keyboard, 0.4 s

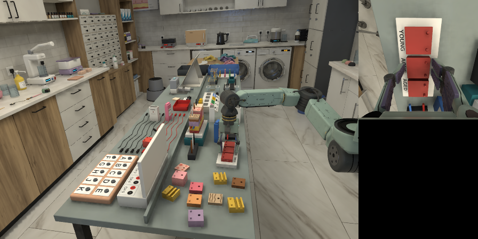R 197 589 1001, 0 100 -1, -96 0 27, 61. Base. Camera 631, -2 39 92, 100 6 0

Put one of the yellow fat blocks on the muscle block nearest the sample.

> a11 r36 s28 q2
